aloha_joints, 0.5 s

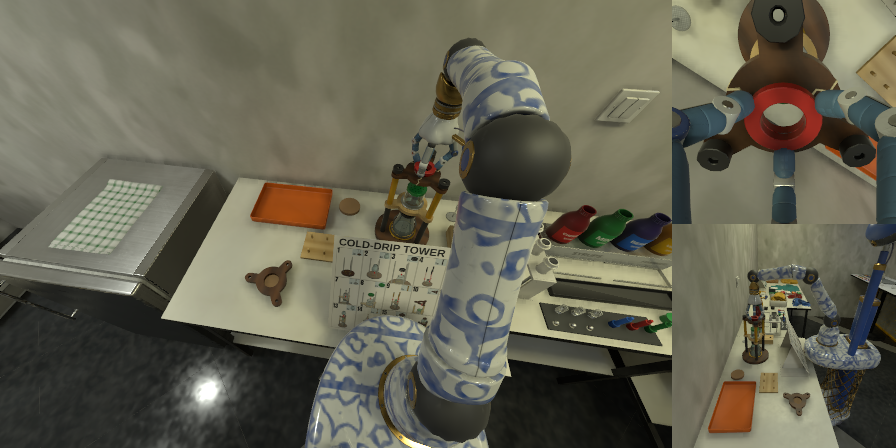R joints -3 28 -6 72 3 79 -101, 578 -4 324, 1 1 -100, -14 99 1, 49, tips 0 -32 146, 29 17 146, -28 16 146. Torso joints 578. Base. Head 8 53. Camera 14 161 774, 59 8 -80, 14 -99 0
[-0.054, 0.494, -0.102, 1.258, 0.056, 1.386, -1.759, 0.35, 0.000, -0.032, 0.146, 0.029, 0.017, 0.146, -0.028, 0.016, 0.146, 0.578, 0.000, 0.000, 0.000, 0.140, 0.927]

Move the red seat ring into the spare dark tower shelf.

[-0.163, 0.401, -0.126, 1.273, 0.053, 1.469, -1.423, 0.24, 0.000, -0.016, 0.141, 0.009, 0.005, 0.138, -0.010, 0.002, 0.138, 0.578, 0.000, 0.000, 0.000, 0.139, 0.927]
